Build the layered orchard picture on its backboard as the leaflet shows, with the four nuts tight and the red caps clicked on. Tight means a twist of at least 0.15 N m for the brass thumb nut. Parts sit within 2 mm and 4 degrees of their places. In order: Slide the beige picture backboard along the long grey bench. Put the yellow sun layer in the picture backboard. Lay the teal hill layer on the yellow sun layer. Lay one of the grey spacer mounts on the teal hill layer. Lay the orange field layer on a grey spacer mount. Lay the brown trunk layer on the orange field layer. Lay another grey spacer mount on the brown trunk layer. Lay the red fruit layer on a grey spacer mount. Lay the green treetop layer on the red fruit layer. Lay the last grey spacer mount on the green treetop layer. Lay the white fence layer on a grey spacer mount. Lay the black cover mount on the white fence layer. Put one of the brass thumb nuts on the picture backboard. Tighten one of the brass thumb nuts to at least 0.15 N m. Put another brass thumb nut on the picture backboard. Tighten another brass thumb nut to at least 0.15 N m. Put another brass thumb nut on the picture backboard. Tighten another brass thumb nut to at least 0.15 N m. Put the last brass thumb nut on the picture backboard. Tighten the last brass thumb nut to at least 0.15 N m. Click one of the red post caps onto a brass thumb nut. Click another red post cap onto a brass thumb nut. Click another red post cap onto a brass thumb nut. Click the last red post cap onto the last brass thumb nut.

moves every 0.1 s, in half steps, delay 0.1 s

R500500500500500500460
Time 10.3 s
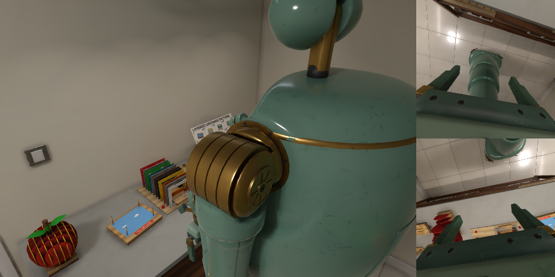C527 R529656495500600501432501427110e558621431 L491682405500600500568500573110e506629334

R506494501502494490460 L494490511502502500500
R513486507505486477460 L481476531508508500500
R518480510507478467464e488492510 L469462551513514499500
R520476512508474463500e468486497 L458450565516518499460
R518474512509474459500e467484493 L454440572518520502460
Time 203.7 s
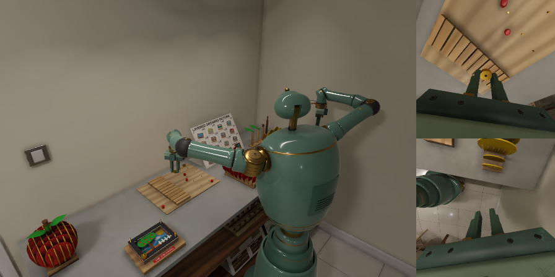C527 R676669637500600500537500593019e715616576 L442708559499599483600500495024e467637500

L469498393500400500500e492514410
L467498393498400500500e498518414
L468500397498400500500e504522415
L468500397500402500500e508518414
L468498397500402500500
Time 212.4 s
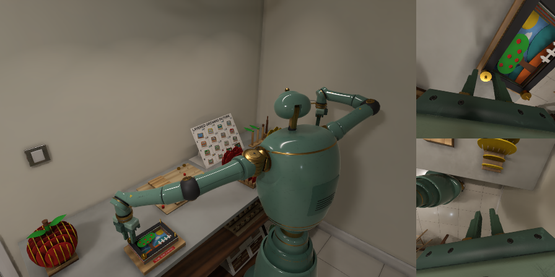C527 R676669637500600500537500593019e715616576 L406722452499600500592500462034e477651449

L500498500500384500500
L502498500500382500500
L502498500500382500500e502504500
L500498500500384500500
L500500500500384500500
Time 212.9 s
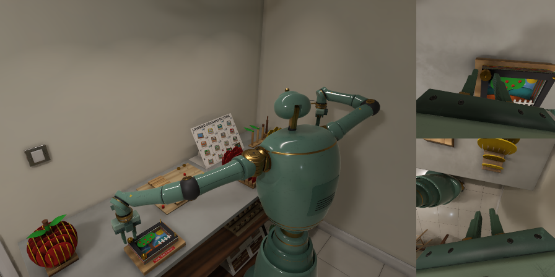C527 R676669637500600500537500593019e715616576 L406722452500600499575500567034e477651449

L500500498500384500500
L500498498500384502500
L500498500500382502500
L502498500502382502500
L502498500502384500500
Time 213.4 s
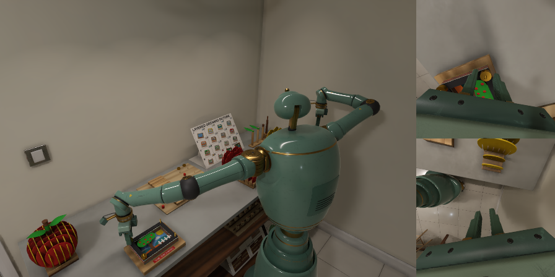C527 R676669637500600500537500593019e715616576 L406722452500600499472501596034e477650450

L500498498500384500500
L500500500500384500500
L500500500500384500500
Re502500500 L500498500500384502500e502506498
L500498500500400502466
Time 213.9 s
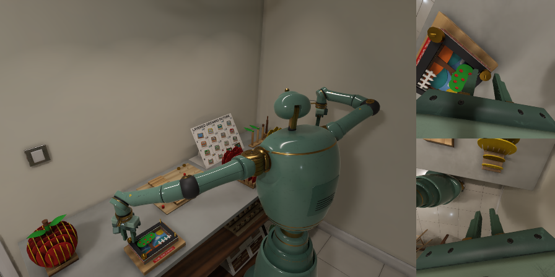C527 R676669637500600500537500593019e715616576 L406722451500600499400500507034e477650450

L500500500502478500500
L500500498500568500500
L500500500500608500500
L500500500500614500500
L500500500500616500500
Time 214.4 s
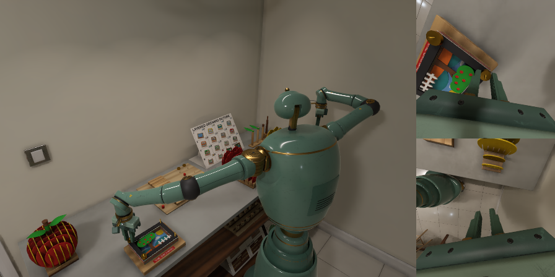C527 R676669637500600500537500593019e715616576 L406722452500600500410500544022e477650449

L500500500500616500500
L500500500498614500500
L500500500498614500500
L500500500500614498500
L500500500498614498500e499506504
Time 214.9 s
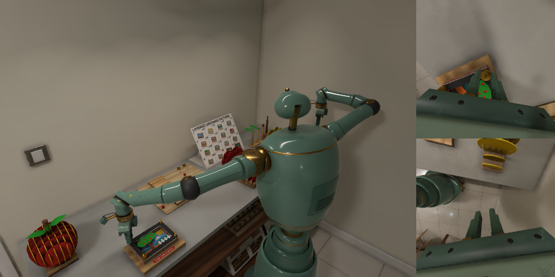C527 R676669637500600500537500593019e715616576 L406722452499600500498500600022e477650449

L500500500498616500500
L500500500500616500500
L500500498500614500500
L500500498500614500500
L500500500500614500500
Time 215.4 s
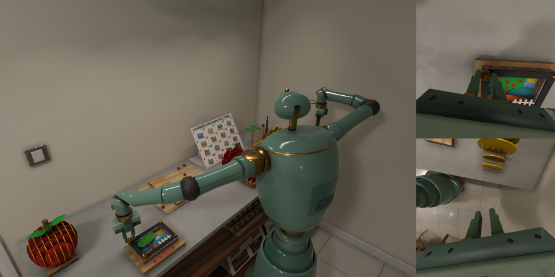C527 R676669637500600500537500593019e715616576 L406722452500600500593501537022e477651449

L500500500500614498500
L500500500500614498500
L500500498500614500500
Re502500500 L500500498500614500500e503508496
L500500498500614500500
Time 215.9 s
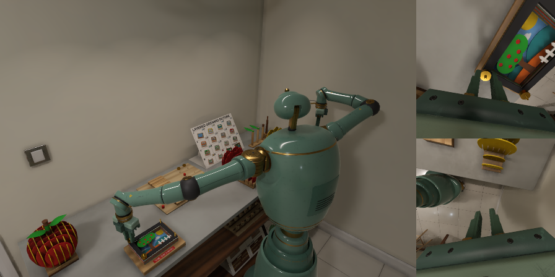C527 R676669637500600500537500593019e715616576 L406722452500600500582500443022e477651449

L500500500500614500500
L500500500500616500500
L500500500500616500500
L500500500500606500500
L500500500500566500500
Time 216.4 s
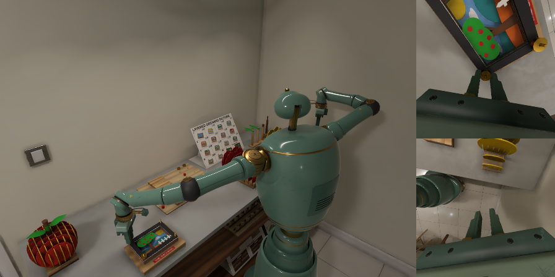C527 R676669637500600500537500593019e715616576 L406722452500600500487500401022e477652449

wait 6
L500500502
hold
hold
L500500502500452500512
L500500502500402500500
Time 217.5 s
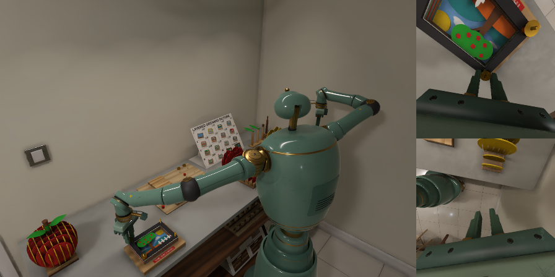C527 R676669637500600500537500593019e715616576 L406722452500600500469500405022e477652449

L500500498500384500500
L500498498500382500500
L500498500500382500500e504504501
L500500500500384500500
L500500500500384500500
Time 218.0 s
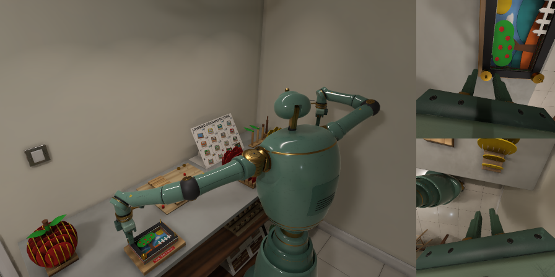C527 R676669637500600500537500593019e715616576 L406722452500600500566500425034e477652449

L500498498498384500500
L502498498500384500500
L502500500500382502500
L500500500500382500500
L500500500500384500500
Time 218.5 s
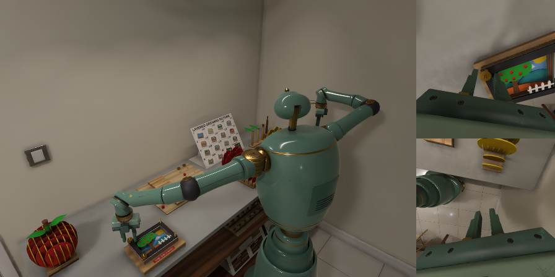C527 R676669637500600500537500593019e715616576 L406722452500600500596501527034e477651449

L500500500500384500500
L500498498500384500500
L500498500500384500500
L502500500500384502500
L502500500500384502500
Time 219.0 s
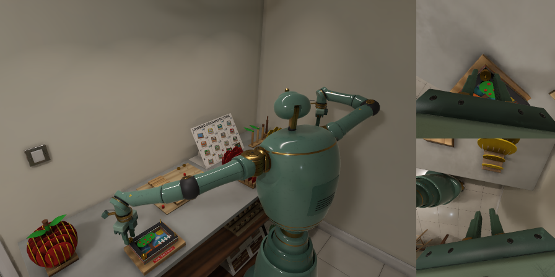C527 R676669637500600500537500593019e715616576 L406722452500600500507500600034e477650450

Re502500500 L500498498502382500500e500506498
L500498500502382500500
L500500502500384500500
L500500498498384500500
L500498500500384502500
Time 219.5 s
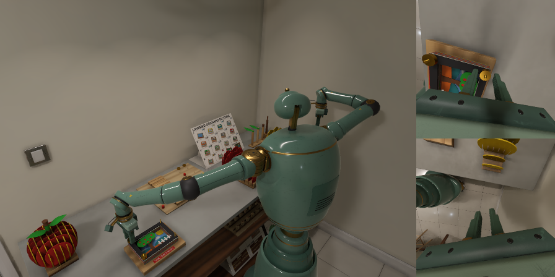C527 R676669637500600500537500593019e715617576 L406722452500600500413500549034e476650450

L500500500500384502500
L500500498500400500466
L500500500500482500500
L500500500500570500500
L500500500500610500500
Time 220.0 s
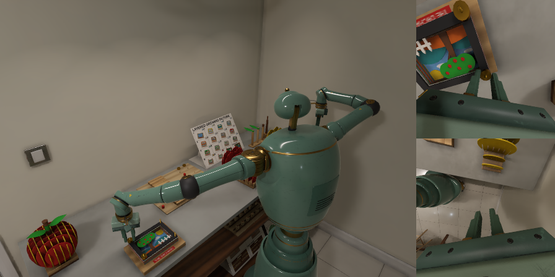C527 R676669637500600500537500593019e715617576 L406722452500600499400500492024e476650450

L500500500500618500500
L500500500500618498500
Re500498500 L500500500500616498500e500508500
L500498500500616500500
L500498500500618500500
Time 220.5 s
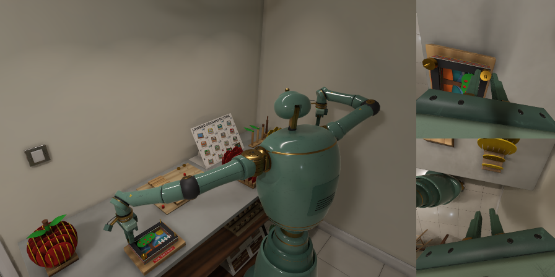C527 R676669637500600500537500593019e715616576 L406722452500600500440500580024e477651449

L500498500500618500500
L500498500500616498500
L500498502500616498500
L500498502500616500500
L500498502500616500500
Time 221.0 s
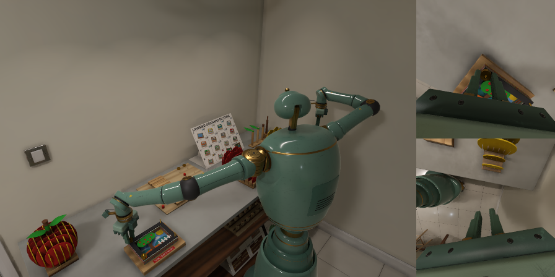C527 R676669637500600500537500593019e715616576 L406722452500600500555500583024e477651449

L500498502500618500500
L500498502500618500500
L500498502500616500500
L500498502500616498500e500506500
Re498496500 L502498502500618498500
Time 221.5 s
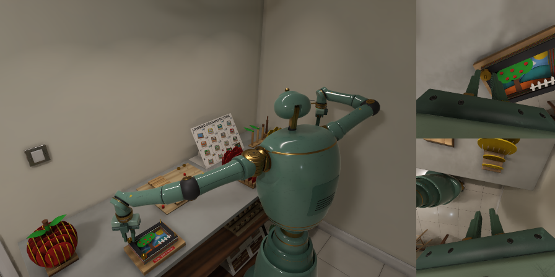C527 R676669637500600500537500593019e715616576 L406722452500600499600500498024e477651449

L502498500500618500500e502504498
L502498500500616500500
L502498498500616500500
L502498498500618498500
L502498498500618498500
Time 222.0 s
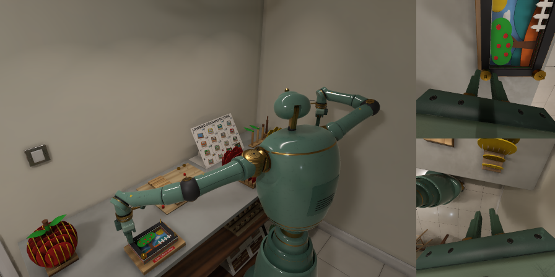C527 R676669637500600500537500593019e715616576 L406722452499600500542500409024e477652449

L502498498500608500500
L503498496500566500500
hold
L503498496498504500500
hold
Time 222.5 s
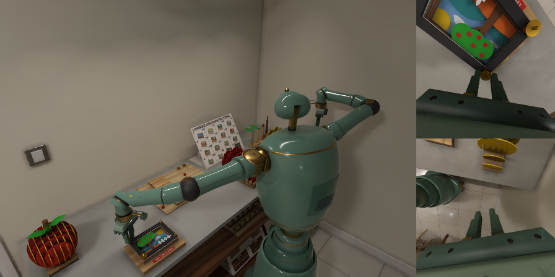C527 R676669637500600500537500593019e715616576 L406722452499600500469500405024e477652449

hold
L503498496500448500510
L503498496500398500500
L502498498500384500500
L500500500500384500500
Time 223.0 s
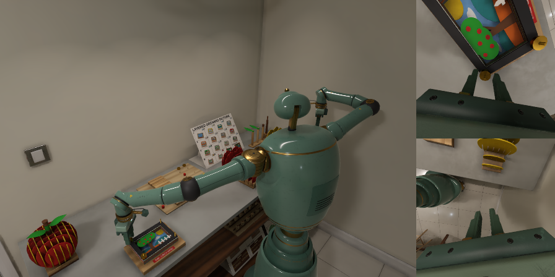C527 R676669637500600500537500593019e715616576 L406722452499600500516500401034e477651449

L500500500500382500500
L500500500500382500500
L500500498500384500500
L500498500500384500500
L500498500500384500500
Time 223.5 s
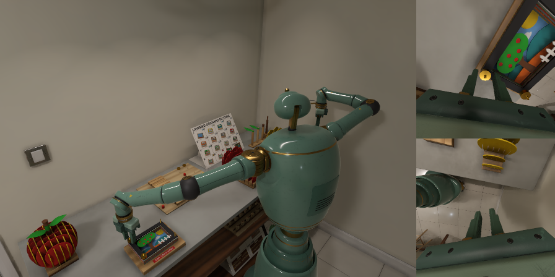C527 R676669637500600500537500593019e715616576 L406722452500600500596500472034e477650450

L502500500500384500500
L502500498500382500500
L500500498500382500500
L500498500500384500500e500504500
L500498500500384500500
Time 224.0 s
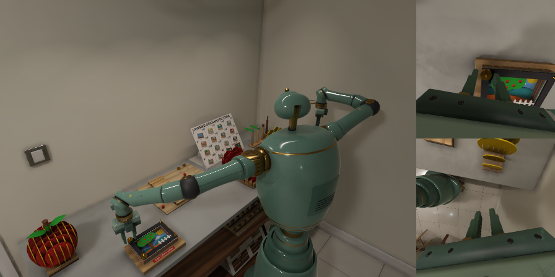C527 R676669637500600500537500593019e715616576 L406722452500600500575500566034e477650450

L500498500500384500500
L500500500500384502500
L500500498500384502500
L502500498500384500500
L500500500502382500500
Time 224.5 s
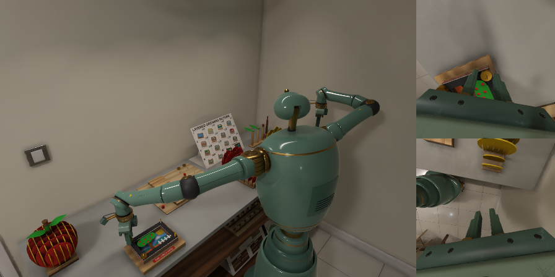C527 R676669637500600500537500593019e715616576 L406722452500600499463500593034e477650450

L500498502502382502500
L500498500500384500500
L500500498500384500500
L500500500500384500500
L500498500500400502466
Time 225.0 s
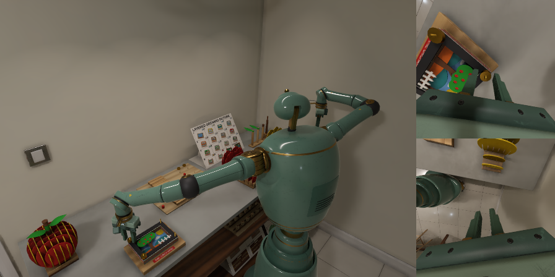C527 R676669637500600500537500593019e715616576 L406722452500600500400500507034e476649450

L500498500500482502500
Re502500500 L500500498500570500500e503508496
L500500498500610498500
L502500500500624498500
L502500498500620500500
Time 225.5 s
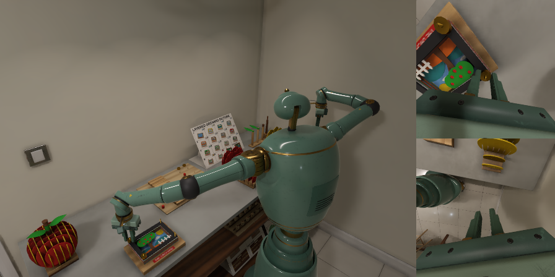C527 R676669637500600500537500593019e715616576 L406722452500600500403500524022e477650450

L502500498500616498500
L502500498498616498500
L502500498498618500500
L502500498498618500500
L502498498498616498500
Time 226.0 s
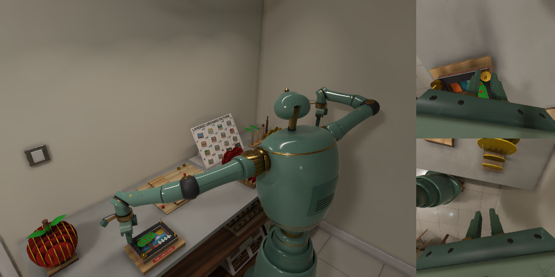C527 R676669637500600500537500593019e715616576 L406722452499600500492500600022e477650450

L503498496498616498500
L503498496498618500500
L503498496498618500500
L502498498498616498500
L502498498500616498500
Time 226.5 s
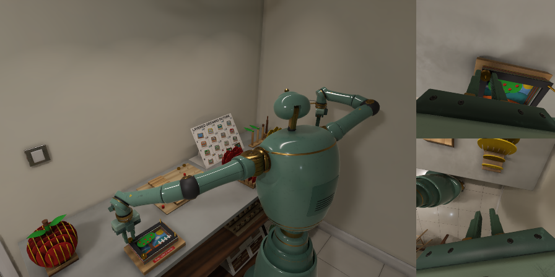C527 R676669637500600500537500593019e715616576 L406722452500600500580500560022e477650450

L502498498500616500500e502504498
L500498498500616500500
L500498498500618500500
L500498498500618500500
L500498498500616500500
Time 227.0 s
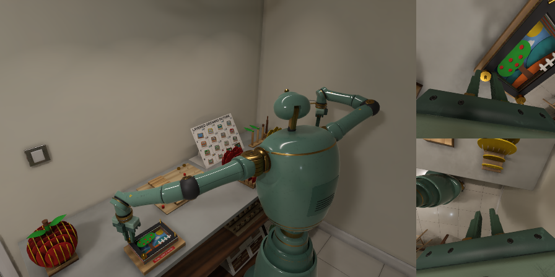C527 R676669637500600500537500593019e715616576 L406722452500600500583500445022e477650450

L500498498500616500500
L500498500500616500500
Re502500500 L500498500500616500500e500508498
L500498500500610500500
L500498500500568500500
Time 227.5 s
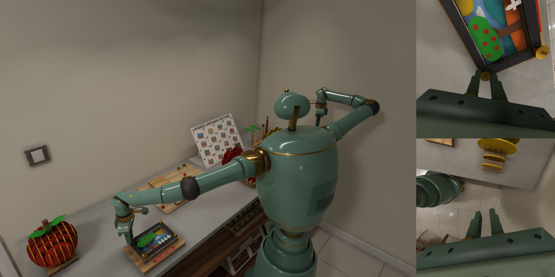C527 R676669637500600500537500593019e715616576 L406722452500600500499500400022e477651449

L500498500500524500500
hold
hold
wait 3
L500496502
hold
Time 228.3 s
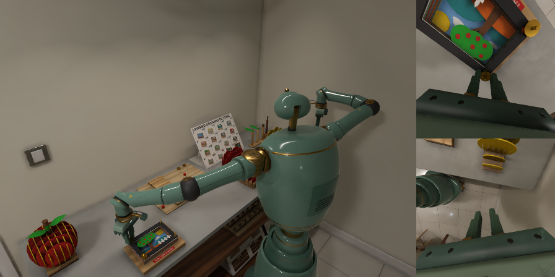C527 R676669637500600500537500593019e715616576 L406722452500600500468500405022e477651449

hold
hold
L500496500500450500512
L500496500500400502500
L500498500500384502500
L500500498500384500500
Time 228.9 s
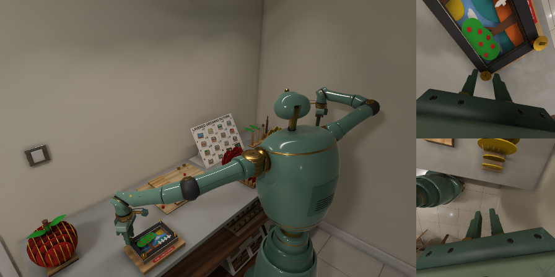C527 R676669637500600500537500593019e715616576 L406722452499600500516500401034e477651449

L500500498500382500500
L500500500500382500500
L502498500500384500500
L502498500500384500500
L500500498500384500500
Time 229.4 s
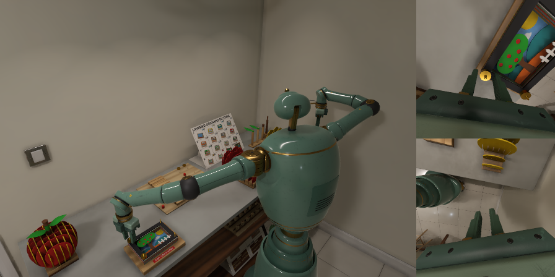C527 R676669637500600500537500593019e715616576 L406722452500600500596500472034e477650449

L500500500500384500500
L500500500500384500500
Re500498500 L500498500500382500500e502506498
L500498498500382500500
L500500500500384500500
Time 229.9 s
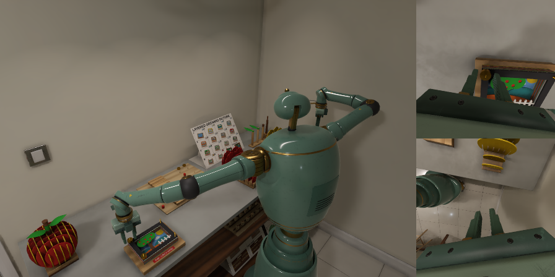C527 R676669637500600500537500593019e715616576 L406722452500600500567500574034e477651450

L502500498500384500500
L500498500500384502500
L500500500500384502500
L502500500500384500500
L502500500500382500500
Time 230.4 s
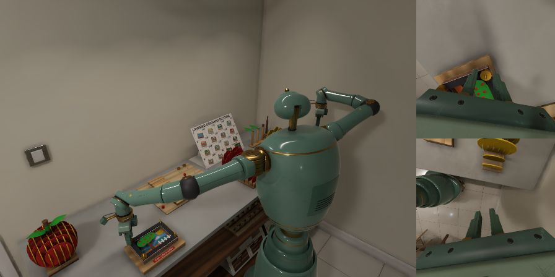C527 R676669637500600500537500593019e715616576 L406722452500600499474500596034e477650450

L500498500500382502500
L500498498502384502500
L500500498502384500500
L500500500500384500500
L500500502500400500466
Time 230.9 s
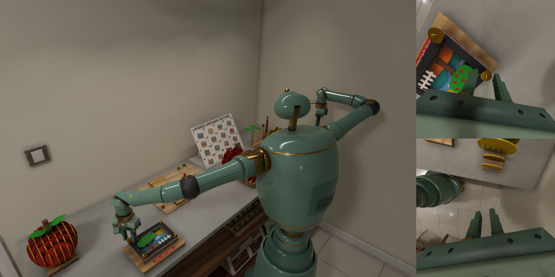C527 R676669637500600500537500593019e715616576 L406722452500600500402500518034e477650450

L500498500500482500500
L500498498500572500500
L500498498500610500500
Re500500502 L500498498500616500500e503506495
L500498498500618500500
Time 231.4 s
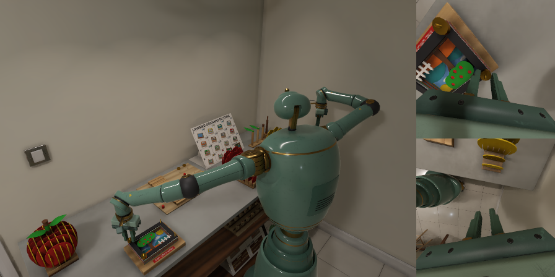C527 R676669637500600500537500593019e715616576 L406722452500600500406500535024e477650450

L500498500500618500500
L500498500500616500500
L500498500500616500500
L500498500500616498500
L500498500498616498500
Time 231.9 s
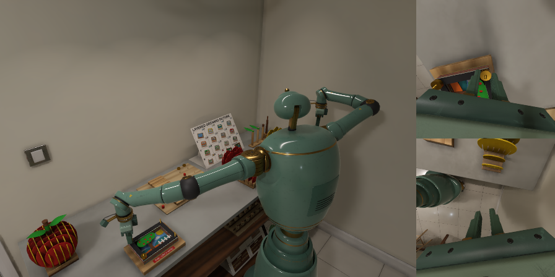C527 R676669637500600500537500593019e715616576 L406722452500600500491500600024e477650450

L500498500500618500500
L500498500500618500500
L500498500500616500500
L500498500500616500500
L500498500500616500500
